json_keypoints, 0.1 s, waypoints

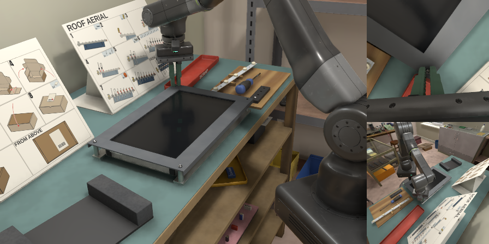R 633 204 59, 0 0 -100, 18 98 0, 7. Base. Camera -507 599 549, 83 -30 -47, -36 -93 -4
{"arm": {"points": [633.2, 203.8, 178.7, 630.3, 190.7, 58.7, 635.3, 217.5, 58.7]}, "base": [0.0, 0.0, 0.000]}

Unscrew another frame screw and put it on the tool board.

{"arm": {"points": [634.6, 204.3, 178.8, 641.2, 197.1, 58.8, 627.4, 211.5, 58.8]}, "base": [0.0, -0.1, 0.000]}
